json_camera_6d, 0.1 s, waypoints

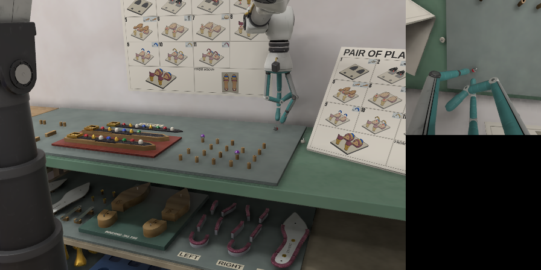R 229 -52 1182, 3 95 30, -70 -20 69, 40, tips 0 -18 200, -38 -22 123, -15 8 200. Base. Camera 361, -3 -95 -30
{"arm": {"position": [0.229, -0.052, 1.182], "rotation": [-0.718, 0.234, -0.656, -0.695, -0.197, 0.691], "gripper": 0.040, "thumb": [0.000, -0.018, 0.200], "index": [-0.038, -0.022, 0.123], "middle": [-0.015, 0.008, 0.200]}, "base": [0.000, 0.000, 0.000]}

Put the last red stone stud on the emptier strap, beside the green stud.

{"arm": {"position": [0.222, -0.041, 1.183], "rotation": [-0.718, 0.234, -0.656, -0.695, -0.198, 0.691], "gripper": 0.040, "thumb": [0.000, -0.018, 0.200], "index": [-0.038, -0.022, 0.123], "middle": [-0.015, 0.009, 0.200]}, "base": [0.000, -0.001, 0.000]}
